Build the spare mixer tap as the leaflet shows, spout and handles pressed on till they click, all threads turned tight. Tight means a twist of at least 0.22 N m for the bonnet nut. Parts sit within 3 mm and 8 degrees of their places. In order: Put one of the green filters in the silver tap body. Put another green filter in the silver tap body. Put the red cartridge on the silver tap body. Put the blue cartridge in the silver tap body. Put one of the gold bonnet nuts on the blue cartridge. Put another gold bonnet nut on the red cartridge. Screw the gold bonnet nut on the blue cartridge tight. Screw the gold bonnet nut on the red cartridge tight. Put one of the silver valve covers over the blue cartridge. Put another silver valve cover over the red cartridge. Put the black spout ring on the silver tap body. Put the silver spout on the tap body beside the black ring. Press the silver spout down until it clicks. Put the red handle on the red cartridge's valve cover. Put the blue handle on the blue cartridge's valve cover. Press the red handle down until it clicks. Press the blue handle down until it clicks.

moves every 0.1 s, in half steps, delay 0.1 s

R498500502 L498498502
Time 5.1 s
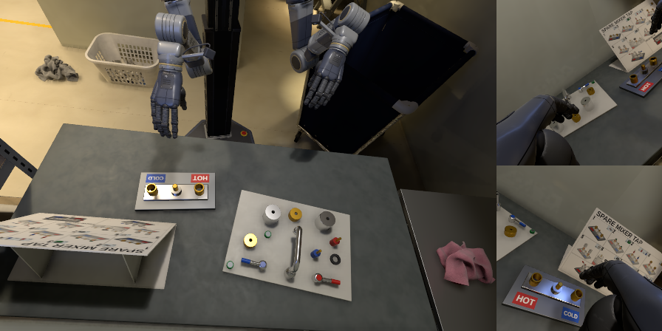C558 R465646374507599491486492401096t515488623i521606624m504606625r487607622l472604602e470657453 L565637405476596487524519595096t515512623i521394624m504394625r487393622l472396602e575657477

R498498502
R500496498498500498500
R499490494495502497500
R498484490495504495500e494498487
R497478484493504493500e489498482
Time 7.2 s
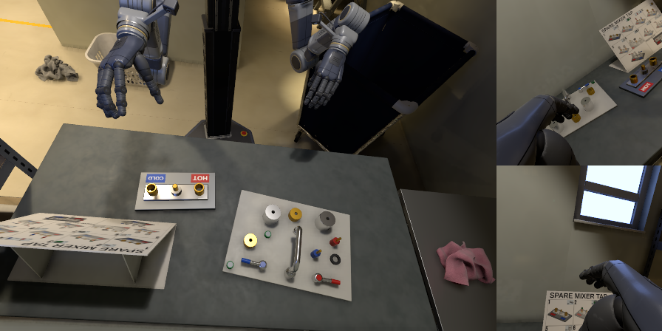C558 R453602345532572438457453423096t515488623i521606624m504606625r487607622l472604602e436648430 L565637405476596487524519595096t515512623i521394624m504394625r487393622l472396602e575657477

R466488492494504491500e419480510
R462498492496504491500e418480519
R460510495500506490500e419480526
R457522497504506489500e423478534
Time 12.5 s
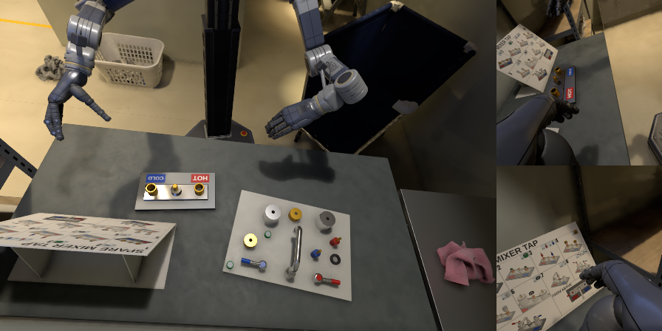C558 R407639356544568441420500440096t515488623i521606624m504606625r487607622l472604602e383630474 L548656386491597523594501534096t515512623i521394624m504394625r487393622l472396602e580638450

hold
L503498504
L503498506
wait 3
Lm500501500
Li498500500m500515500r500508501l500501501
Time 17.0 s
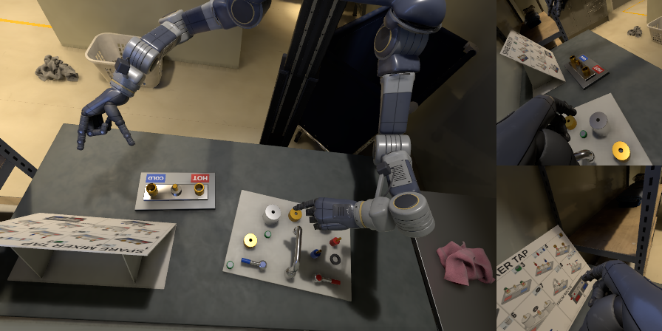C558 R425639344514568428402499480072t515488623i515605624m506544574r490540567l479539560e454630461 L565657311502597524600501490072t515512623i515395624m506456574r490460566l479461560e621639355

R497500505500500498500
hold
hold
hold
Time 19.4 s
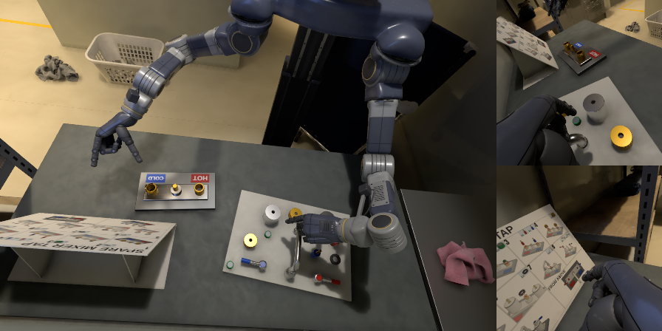C558 R425660344514568428402500482072t515488623i515605624m506544574r490540567l479539560e455650460 L564677309502597524599500489072t515512623i515395624m506456574r490460566l479461560e622659352

hold
R520490488500496500500t500502500i500495501 L498478500t500498500i500505501
R540480473500490500500t500510501i500485501 L496452499t500490501i500515501
R560474459500486502500t500512501i500484501e475484464 L491426497t500488501i500516501e509458468
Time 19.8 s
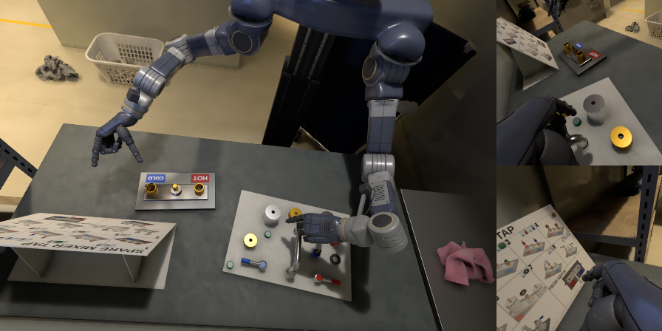C558 R426659343515568428402500480071t515488623i515604624m506544574r490540567l479539560e455650459 L564675309502597524599500489071t515512623i515396624m506456574r490460566l479461560e621658351

R572474449502482502500t500515501i500486500e471482452 L489410498t500485501i500514500e523436457
R580480445502482502500t500514500i500487500e474486444 L483402495t500486500i500513500e520422454
R581488443500482502500t500513500i500487500e479490439 L470408491t500487500i500513500e504418455
R581494443500480500500t500513500i500487500e483492436 L442436482t500487500i500513500e477424459
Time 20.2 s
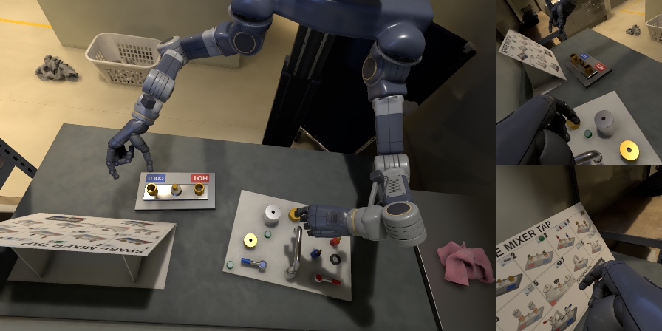C558 R441654332523569432405500468045t515504624i515585625m506544574r490540567l479539560e449647449 L561657308502597524599500489045t515496624i515415625m506456574r490460566l479461560e624646343

R581496443502480500500t500512500i500495500e486492431 L420470474t500488500i500505500e448440471
R581498443502482502500t500509500i500496500e489490429 L420516474t500490500i500504500
R581498443500482502500t501510499i501488498m500500499r500501498l500500499e495490426 L433556479t501490499i501512498m500500499l500500499
R583498443500480502500t500499500i500498500m500500501r500500499l500501500e499490425 L461586489t500501500i500502500m500501500l500499500
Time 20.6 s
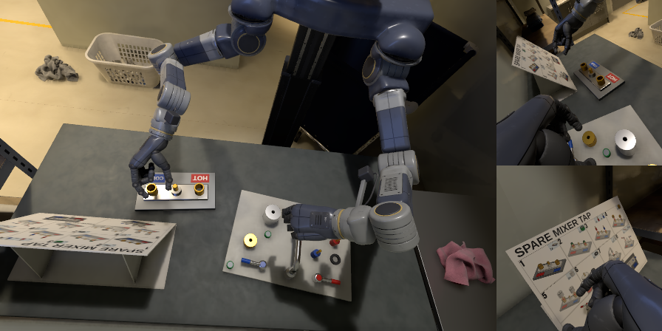C558 R459653319532570436411500455025t515519624i515574625m506544574r490540567l479539560e446645435 L546650303503597524599500489025t515481624i516426625m506456574r490460566l479461560e616633336

R583498443500480500500t500508499i500492499m500499500r500500499l500500499e503488424 L485600495t500492499i500508499m500500499l500500499
R583502443500480500500t499499500i499505501m500500501l500500501e509490423 L493606497t499502500i499495501m500500501l500500501
R582512445500482502500e513494427 L494604499
R576530448500482502500e519502436 L494600503
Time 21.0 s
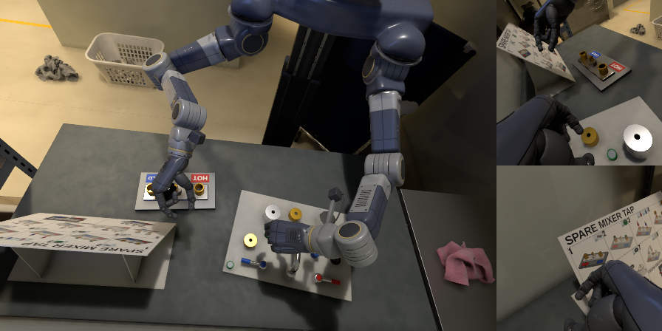C558 R477654305541571443419500442015t515525624i516567625m507543574r490540566l479539559e446642418 L539670300502597524599500489016t515475624i516433625m506457574r490460566l478461559e611640339

R569546451502482502500e525510445 L495592505
R558564459502482500500e526518461 L498572511l501500500
R549578467500480500500e524524475 L500548512
R538586475500480502500e523526482 L502524510
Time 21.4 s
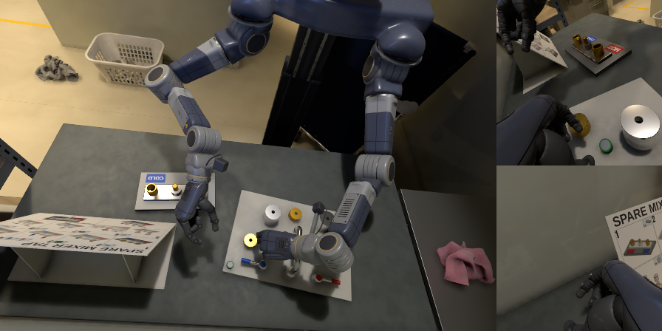C558 R493664294548572450427500431021t515522624i515572625m507544575r490540566l479539560e451644407 L538690301502597524599500489022t515479624i515428625m506456575r490460566l478461560e609647343

R531588478500482502500e522522484
R529586481500484500500e522520484
R525580483500486500500e523518482 L502498502
R520564488e522516484
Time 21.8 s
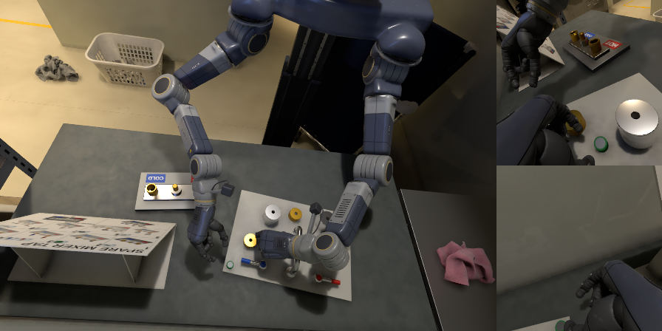C558 R500683289554573458438500421021t515522624i515572625m507544575r490540566l479539560e456649403 L538694302502597524599501489022t515479624i515428625m506456575r490460566l479461560e610649344

R515546493
R508522499
R502504502
hold
